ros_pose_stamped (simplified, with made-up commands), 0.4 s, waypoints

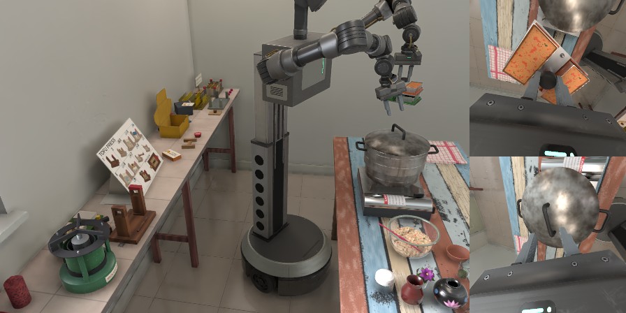R 520 28 1184, 28 18 -94, -64 -70 -32, 45. L 461 270 1250, 0 0 -100, -86 -51 0, 29. Base. Camera 1014 -1560 1794, -59 66 -46, 76 65 -4
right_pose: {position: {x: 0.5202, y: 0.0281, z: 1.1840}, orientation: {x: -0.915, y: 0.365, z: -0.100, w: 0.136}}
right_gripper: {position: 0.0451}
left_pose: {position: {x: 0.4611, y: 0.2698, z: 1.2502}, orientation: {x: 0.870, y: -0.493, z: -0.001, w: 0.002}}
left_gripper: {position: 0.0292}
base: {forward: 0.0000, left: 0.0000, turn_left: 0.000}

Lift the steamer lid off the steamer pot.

right_pose: {position: {x: 0.5191, y: 0.0325, z: 1.1760}, orientation: {x: -0.914, y: 0.368, z: -0.100, w: 0.142}}
left_pose: {position: {x: 0.4596, y: 0.2685, z: 1.2559}, orientation: {x: 0.870, y: -0.493, z: 0.000, w: 0.002}}
left_gripper: {position: 0.0000}
base: {forward: -0.0001, left: 0.0000, turn_left: -0.001}
